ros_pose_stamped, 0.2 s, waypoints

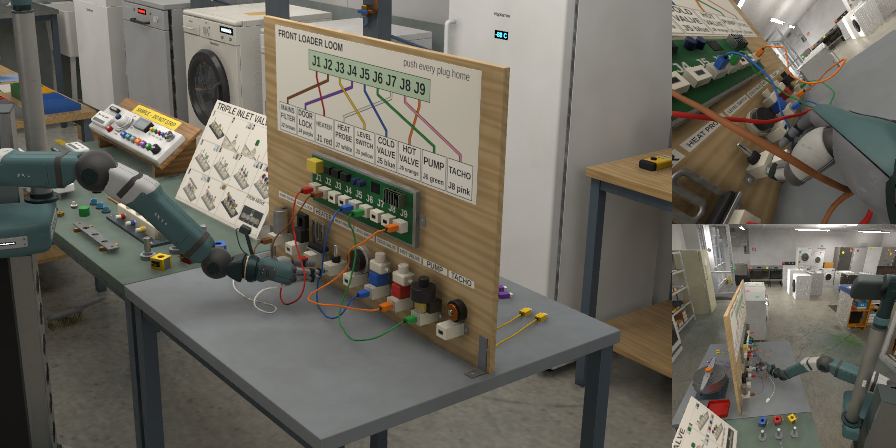R 277 826 87, -34 93 -12, 94 34 -4, 18, tips 15 24 124, 15 70 125, 6 44 75. Base. Camera 2529 463 995, -93 17 -33, 18 98 -1
pose: {position: {x: 0.2771, y: 0.8262, z: 0.0865}, orientation: {x: -0.442, y: -0.605, z: -0.366, w: 0.551}}
gripper: {position: 0.0182}
thumb: {thumb_x: 0.0150, thumb_y: 0.0236, thumb_z: 0.1241}
index: {index_x: 0.0153, index_y: 0.0696, index_z: 0.1251}
middle: {middle_x: 0.0062, middle_y: 0.0441, middle_z: 0.0747}
base: {forward: 0.0000, left: 0.0000, turn_left: 0.000}

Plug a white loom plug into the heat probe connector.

pose: {position: {x: 0.2838, y: 0.8258, z: 0.0750}, orientation: {x: -0.430, y: -0.614, z: -0.380, w: 0.542}}
thumb: {thumb_x: 0.0153, thumb_y: 0.0234, thumb_z: 0.1240}
index: {index_x: 0.0152, index_y: 0.0698, index_z: 0.1251}
middle: {middle_x: 0.0059, middle_y: 0.0434, middle_z: 0.0738}
